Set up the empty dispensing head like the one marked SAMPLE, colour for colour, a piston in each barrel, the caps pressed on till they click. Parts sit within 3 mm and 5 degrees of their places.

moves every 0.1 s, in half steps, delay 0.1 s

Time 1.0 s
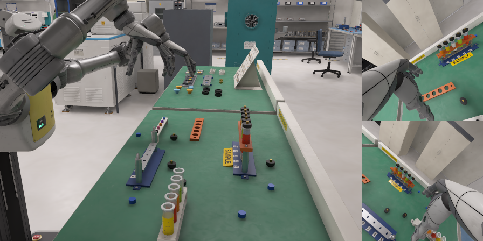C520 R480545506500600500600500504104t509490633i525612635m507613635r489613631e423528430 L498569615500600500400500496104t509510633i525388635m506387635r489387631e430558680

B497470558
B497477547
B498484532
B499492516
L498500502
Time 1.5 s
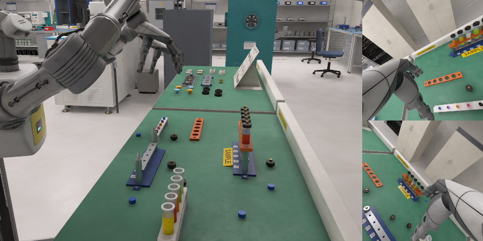C520 R486545518500600500598500521104t509490633i525612635m507613635r489613631e445528434 L484569628500600500402500479104t509510633i525388635m506387635r489387631e404558681

hold
hold
hold
hold
hold
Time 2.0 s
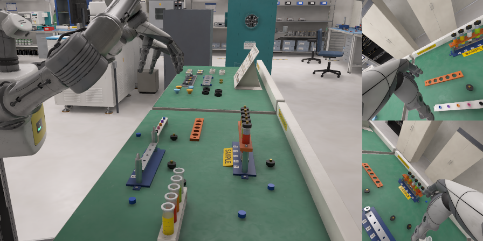C520 R486545518500600500598500521104t509490633i525612635m507613635r489613631e446528434 L484569629500600500402500479104t509510633i525388635m506387635r489387631e402558680

hold
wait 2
Lr499514501
Lr498542493
Li501500500r500564464
Lr501549446
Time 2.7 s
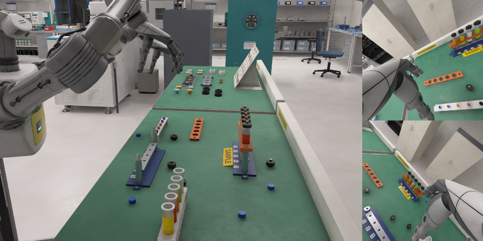C520 R486545518500600500598500521104t509490633i525612635m507613635r489613631e446528434 L484569628500600500402500479104t509510633i525388635m506387635r487420628e403558680

Lr502523456
Lr501504480
Lr501501493
Lr500499495
hold
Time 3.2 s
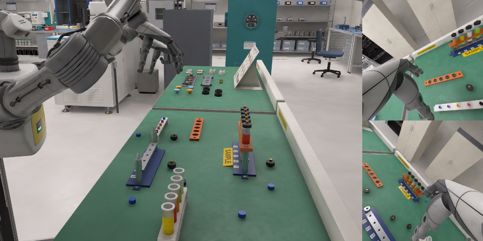C520 R486545518500600500598500521104t509490633i525612635m507613635r489613631e446528434 L484569628500600500402500479104t509510633i526388635m506387635r489457574e403558680

Rr499486501
Rr499458493
Ri501500500r500436464
Rr501451446
Rr502478456
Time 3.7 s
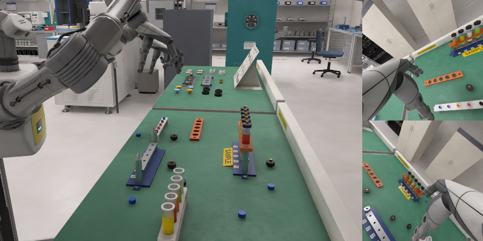C520 R486545518500600500598500521104t509490633i525612635m507613635r488553608e446528434 L484569628500600500402500479104t509510633i526388635m506387635r489456572e403558680

Rr501496480
Rr501499493
Rt500503501i500499500m500499500r500500495 Lt500497501i500501501m500501500
R499504490t501506501i500495501m500496500 L498504500t501494501i500505501m500504500
R502514480500502500500t501509500i500492500m500493500 L496510502500502500500t501491501i500508501m500508500
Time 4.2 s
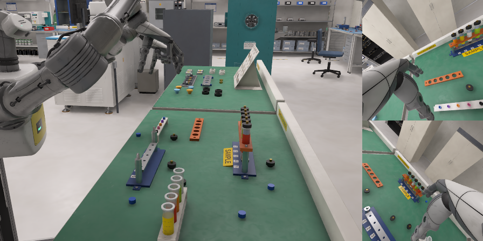C520 R486545518500600500598500521104t509491634i526611635m507612635r489543573e446528434 L484569628500600500402500479104t509508634i526389635m506388635r489456572e403558680

R504526461500506500500t502510500i500491500m500490500 L496518504500504500500t502490500i500509500m500510500
R507536447500508500500t502509500i500491500m500490500 L496526504500506500500t502491499i500503498m500510500
R508546437500508500500t502510500i500491500m500489500 L497536506500508500500t501492500i500501498m500510500
R509552431500508500500t502510500i500490500m500490500 L497542508500508500500t501491500i500503499m500510500
R511552427500510500500t502511500i500489500m500489500 L495548513500510500500t502490500i500507500m500511500
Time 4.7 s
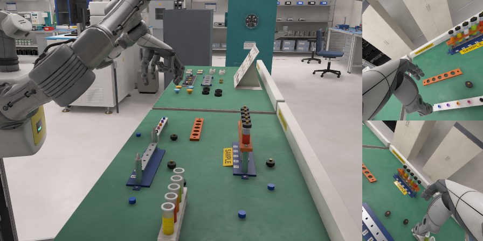C520 R488553508500600500599500516076t511506634i526597636m506598635r489543572e441532425 L484575630500600500401500483078t511495634i525400636m506402635r489456572e400562682

R511552427500510500500t502510500i500489500m500489500 L495550513500510500500t502490500i500510500m500511500
R511552427500510500500t501509500i500489500m500489500 L495552513500510498500t502490500i500510500m500511500
R511552427500510500500t500502500i500495500m500495500 L495552513500510498500t501491500i500510500m500510500
R511552427500510500500t500502500i500497500m500496500 L495552513500510500500t501491500i500510500m500510500
R511552427500510500500t499500500i500498500m500499500 L495552511500510500500t501491500i500511500m500505500
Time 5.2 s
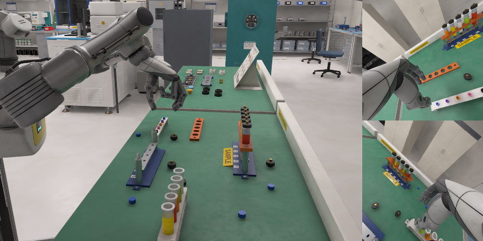C520 R491568488500600500600500507045t514520634i526581636m506582635r489543572e428539411 L483589633500600500400500492047t514479634i525414636m506420635r489456572e394569686

R511554427500510500500t500508499i500495499m500496499r500501498 L495552511500510500500t501493500i500511500m500505500
R511554429500510500500t500501500i500499500m500499500r500500499 L495552513500510500500t500498500i500506500m500504500
R511552429500510500500t500501500i500502500 L497552514500510500500m500501500
R511552429500510498500i500502500r500500501 L497552512500510500500t500493499i500505499m500504499r500500498
R511552427500510498500 L495552513498510500500t500499500i500503500m500501500r500500499
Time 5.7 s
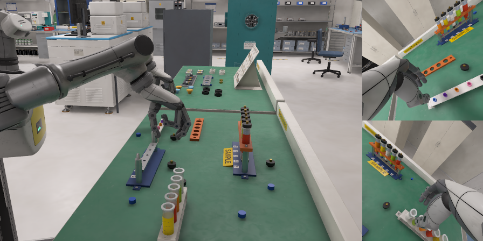C520 R495583467499600500600501498041t514522634i526579635m506579635r489543571e414542402 L483604636500600501400500502028t515471634i525427636m506428635r489456572e388576688

R509552427500510500500 L495550513500510498500t500497499i500503499m500502499
R509550429500510500500 L495546513500510498500t500502500i500499500m501500500r500500501
R509550433498510498500 L495542511500508500500i500499500
R510542443498508498500 L497534508500506500500t500501501
R508532455500506500500 L497526506500506500500
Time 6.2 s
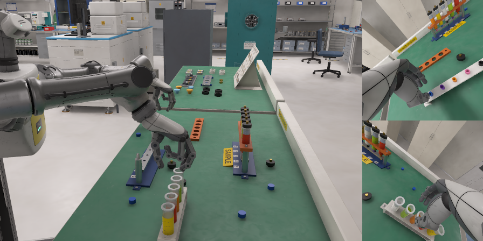C520 R497596450500600500599500490041t514522634i526579635m506579635r489544571e404542398 L482616639500600500401500510024t515469634i525429635m507430635r489456571e383582690

R503518472 L496518504
R499508486500502498500 L498510502
R497502494 L498504502
hold
hold
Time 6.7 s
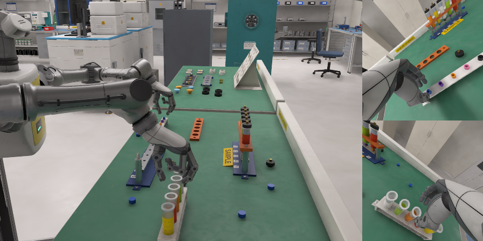C520 R499601443500600500599500487041t514522634i526579635m506579635r489544571e401542397 L482621640500600500401500513024t515469634i525429635m507430635r489456571e382584690

hold
L498510500
L498526500500502498500t500499500
L498530500t501495500i500504500m499503500
L498524500t501495500m499504500
L498514500t501495500i500505500m500504500
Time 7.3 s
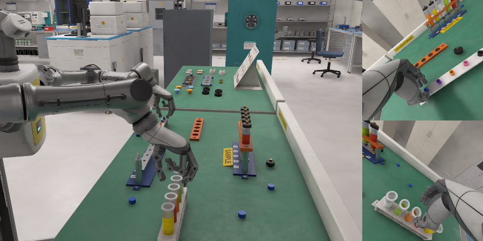C520 R499601443500600500599500487041t514522634i526579635m506579635r489544571e401542397 L482625640500600500401500514019t516466634i525431635m507431635r489456571e381587690

Lt501495500i500505500m500504500
Lt501496500i500505500m500504500
Lt501496500i500503500m500504500
Lt500501500i500500499m500504501
Li500498500m500504501
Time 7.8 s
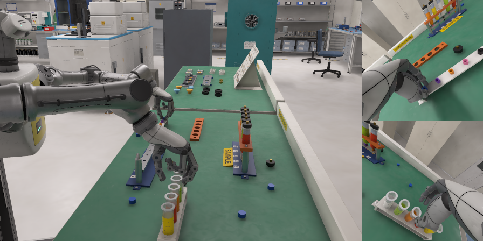C520 R499601443500600500599500487041t514522634i526579635m506579635r489544571e401542397 L482627640501600500401500514008t517461635i526437636m507437635r489456571e381588690

Lm500505500
Lt501495499i500502500m500501499
Lt501490498i499505499m500502498r500500497
Lt501490497
Lt501494498i500502499m500502499r500500497
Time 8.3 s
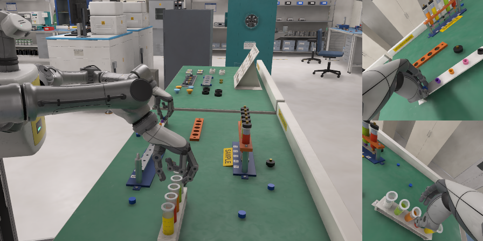C520 R499601443500600500599500487041t514522634i526579635m506579635r489544571e402542397 L482627640500600500401500514005t517460634i525437635m507440635r489456570e381588690

L498484500t500494498r500500497
L498464500t500494498r500500497
L497440492t500493498i499503499r500500497
L496422482t500493498r500499497
L494422458t500493498r500499497
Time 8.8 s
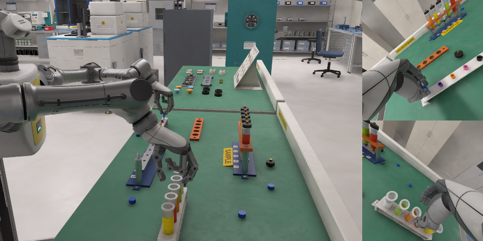C520 R499601443500600500599500487041t514522634i526579635m506579635r489544571e401542397 L482618639501600500401501514004t517459634i526437635m507440635r489456565e382585690

L493432430t500494498
L491450408t500493498i499504499m500503498r500499498
L492464396t501492498m500504498
L489472393t501491497r500499498
L489474393t501491497r500499499
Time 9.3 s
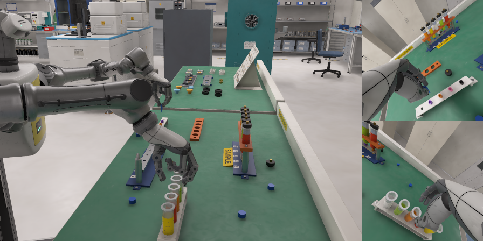C520 R499601443500600500599500487041t514522634i526579635m506579635r489544571e402542397 L480604618501600500401501514004t517458634i525437635m507440635r489454561e395580685

L489474395t501492497
L489474395
L489474395
L489474395
L489476395
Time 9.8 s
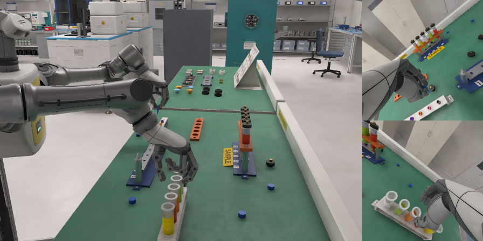C520 R499602443500600500599500487041t514522634i526579635m506579635r489544571e402542397 L478598590501600500401501514004t517458634i525437635m507440635r489454561e415579671

L489478393
L489486393
L487494393
L487508395
L490522399
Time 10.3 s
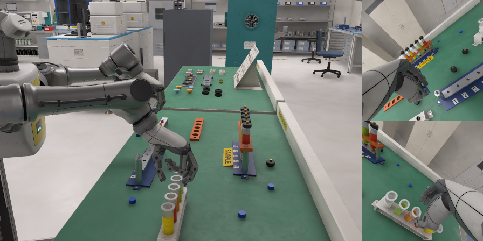C520 R499602443500600500599500487041t514522634i526579635m506579635r489544571e402542397 L476594564500600500401500514004t517458634i525437635m507440635r489454561e434575650

L491546412
L491568431
L494574456
L496566480
L495546494
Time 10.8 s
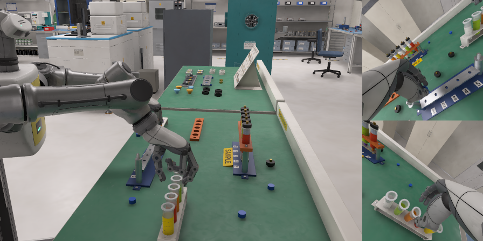C520 R499602443500600500599500487041t514522634i526579635m506579635r489544571e402542397 L474609542500600501401500514004t517458634i525437635m507440635r489454561e441582632

L496524500
hold
hold
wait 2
L498502502
L500512502
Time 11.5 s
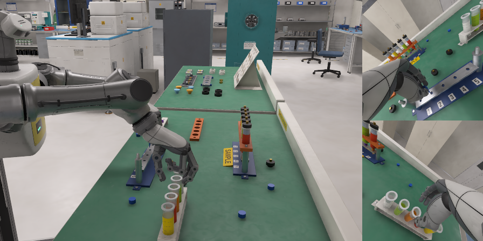C520 R499602443500600500599500487041t514522634i526579635m506579635r489544571e401542397 L474614542500600500401500514004t517458634i525437635m507440635r489454561e441587632

L502522502498498502500
L500524500
L498526500
L496526500
L496522500t500495499i500503499m500503499
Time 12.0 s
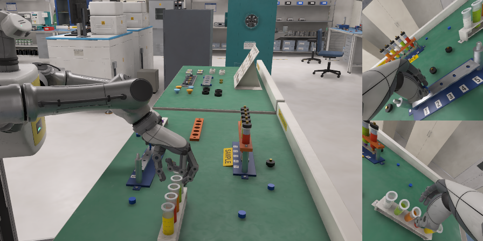C520 R499602443500600500599500487041t514522634i526579635m506579635r489544571e402542397 L474620542499600499401499513004t517458634i525437635m507440635r489454561e440590632

L496514502t500499500i500501500m500501500
Lt500500499i500499500m500499500
Lt500500499
L498500500i500499500m500499500
Lt500501500i500499500m500499500
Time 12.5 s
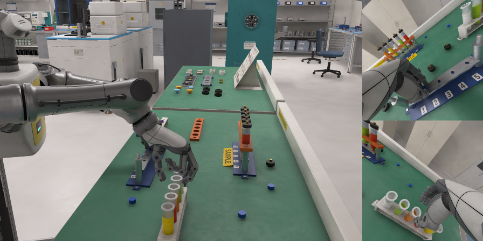C520 R499601443500600500599500487041t514522634i526579635m506579635r489544571e402542397 L474623542499600499401499513007t517460633i526436636m507439635r489454561e439593632

Lt499504500i500496500m500496500
Lt498509501i500491500m500490500r500502504
Li500493500r500503507
Li500498500m500495500r500502507
L498490502r500501506
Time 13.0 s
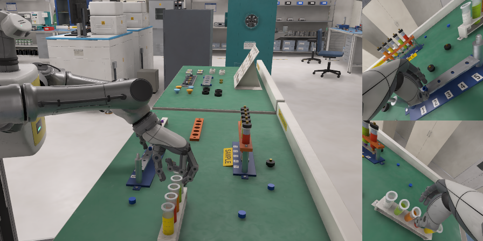C520 R499602443500600500599500487041t514522634i526579635m506579635r489544571e402542397 L474623542499600499401499513023t516468634i526428635m507430635r489456565e439593632

L498472502
L499448508i500501500r500500502
L498422520
L500410536r500500501
L502416562
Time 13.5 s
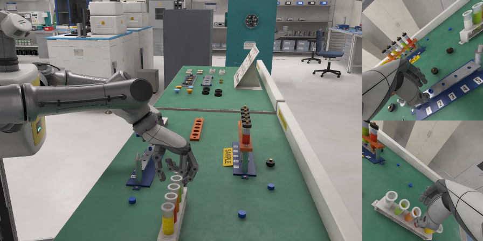C520 R499602443500600500599500487041t514522634i526579635m506579635r489544571e402542397 L474616543499600499401500513024t515469634i526429635m507429635r489457571e440587633

L503434586
L504458602
L505480610
L507498614
L507510614
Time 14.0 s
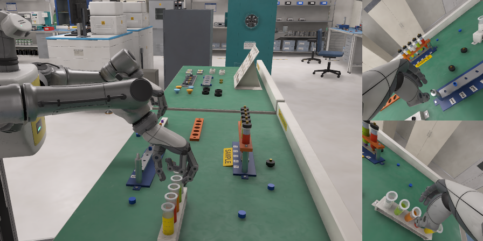C520 R499601443500600500599500487041t514522634i526579635m506579635r489544571e401542397 L476599565500600499401500513024t515469634i526429635m507429635r489457571e432580651

L505518612
L503524612
L505530610
L505534610
L505536608
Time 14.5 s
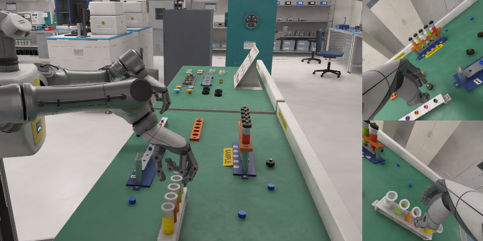C520 R499601443500600500599500487041t514522634i526579635m506579635r489544571e401542397 L478605595499600499401500513024t515469634i526429635m507429635r489457571e413584673

L505538608
L507538606
L506540598
L504540576
L501538550
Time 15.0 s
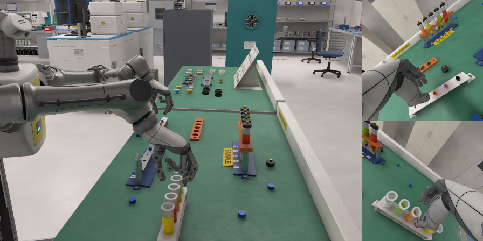C520 R499601443500600500599500487041t514522634i526579635m506579635r489544571e401542397 L480615622499600499401499513024t515469634i526429635m507429635r489457571e392587685

L498524524
L497510508
hold
L498500498
hold
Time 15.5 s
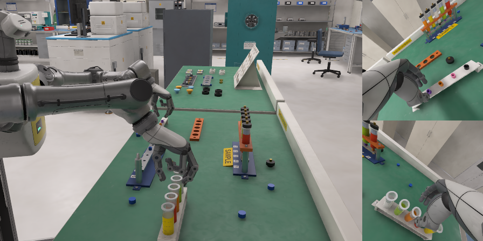C520 R499601443500600500599500487041t514522634i526579635m506579635r489544571e401542397 L480620629499600499401500513024t515469634i526429635m507429635r489457571e387589687

hold
L498502500
L498518500502502498500
L498530502t500497500i500503500m500502500
L498530502t501495500i500505500m500505500
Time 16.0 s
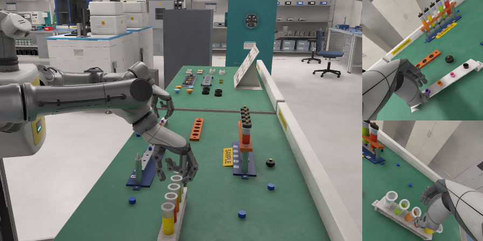C520 R499601443500600500599500487041t514522634i526579635m506579635r489544571e402542397 L480623629500600500401500514024t515469634i526430635m507429635r489457571e387590687

L498518502t501495500i500505500
L498508500t501495500i500505500m500505500
Lt501495500i500505500m500505500
Lt501496500i500506500m500505500
Lt501495500i500506500m500505500
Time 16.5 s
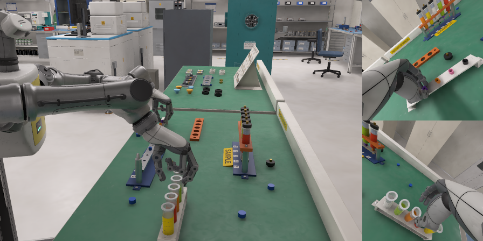C520 R499601443500600500599500487041t514522634i526579635m506579635r489544571e401542397 L480627629500600500401500514009t517462635i526438636m507437635r489457571e386593687

Lt500501500i500501500m500505500
Lt500496499i499503499m500501499
Lt501491497i499504498m499503498r500499498
Lt501490497i499504498r500500497
Lt501491497i499504498r500500497
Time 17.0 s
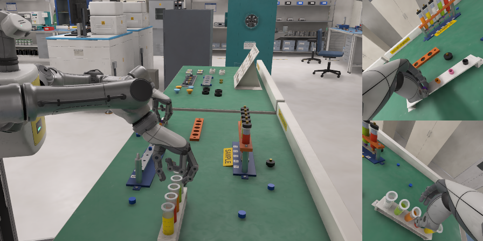C520 R499601443500600500599500487041t514522634i526579635m506579635r489544571e401542397 L480627629500600500401500514005t517461635i526441636m507439635r489456570e386593687

Lt501492498i499504499r500500497
L498492500t501492498r500500497
L498474500t501492498i499505499r500500497
L498452498t501492497m500504498r500499497
L493432489t501492497r500499497
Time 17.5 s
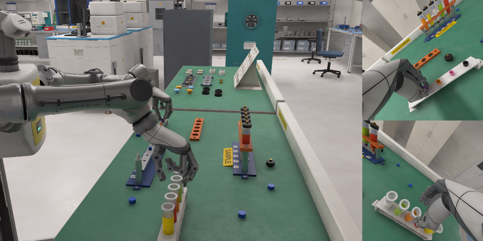C520 R499601443500600500599500487041t514522634i526579635m506579635r489544571e402542397 L480623629500600500401500514004t517460634i526440636m506439635r489456565e387592687

L483426472t501492497r500499497
L470440443
L462460417t501491498r500499498
L460480401t501490497i499506498m500504498
L461492393t501490497r500499499
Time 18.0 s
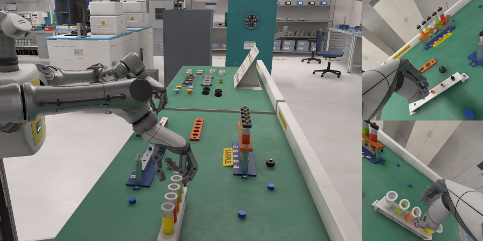C520 R498601443500600500599500487041t514522634i526579635m506579635r489544571e401542397 L474609615501600500401501514004t517460634i526441636m506439635r489455561e393586685

L465496391t501490497
L469496391t501490497i498505498
L473498388t501490497
L477498388
L483496387
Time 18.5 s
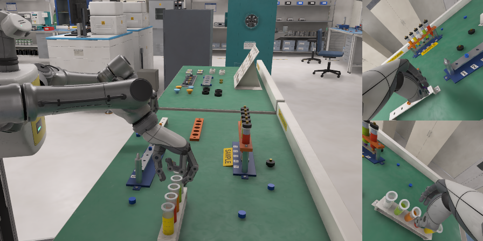C520 R499601443500600500599500487041t514522634i526579635m506579635r489544571e402542397 L466609586501600500401500514003t517459634i526441636m507439635r489454561e413589672

L487496389
L491496388
L497496388
L503496387
L507498389
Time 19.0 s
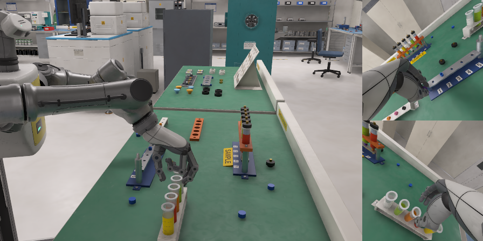C520 R499602443500600500599500487041t514522634i526579635m506579635r489544571e402542397 L464608556500600501401500514003t517459634i526441636m507439635r489454561e434588646

L511496388
L515498390
L520502394
L521510405
L516524434
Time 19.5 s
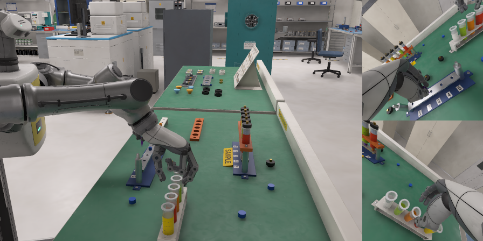C520 R499602443500600500599500487041t514522634i526579635m506579635r489544571e402542397 L469608526500600501401499514003t517459634i526441636m507439635r489454561e445586617

L509532465
L503524488
L502512500
hold
L498500502
